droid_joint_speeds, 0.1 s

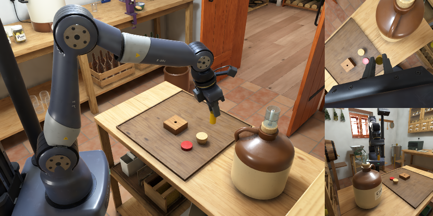R joints -12 25 82 2 55 -4, 555 109 290, 30 9 -95, 25 -97 -2, 21. Torso joints 528. Base. Camera 322 -632 855, 6 81 -58, 99 -11 -4

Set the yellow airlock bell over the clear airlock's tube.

[0.16, 0.25, -0.86, -0.03, 0.61, 0.09, 0.84, 0.000, 0.000, 0.000, 0.00]
